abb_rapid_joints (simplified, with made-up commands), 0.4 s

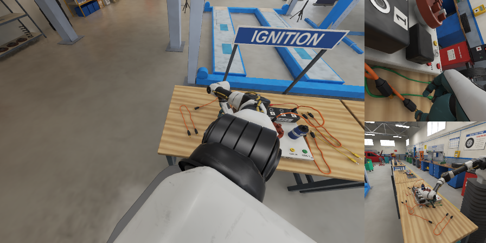R joints -11 62 60 77 -109 153, 113 -605 55, 7 40 -91, -99 17 0, 17, tips 15 25 124, 15 69 125, 7 43 74, -10 40 66, -21 39 60. Torso joints 445. Base. Head -52 55. Camera 34 -64 736, 35 -45 -82, -79 -61 0
MoveAbsJ [-10.6,61.7,59.8,76.6,-109.3,152.7], v10, fine, tool0;
g_MoveTo 16.7;
Set_thumb [14.9,24.7,124.3];
Set_index [15.0,69.4,125.2];
Set_middle [6.5,43.3,73.8];
Set_ring [-9.8,40.0,66.0];
Set_little [-21.4,38.9,59.6];
Set_torso [444.6];
Set_base [0.0,0.0,0.0];
Set_head [-52.3,55.1];

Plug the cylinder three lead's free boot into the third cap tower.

MoveAbsJ [-5.6,56.5,55.6,67.2,-109.8,148.1], v100, fine, tool0;
g_MoveTo 16.9;
Set_thumb [14.8,24.7,124.0];
Set_index [15.2,69.4,125.3];
Set_middle [6.5,43.5,73.7];
Set_ring [-9.9,39.9,65.5];
Set_little [-21.2,38.9,59.7];
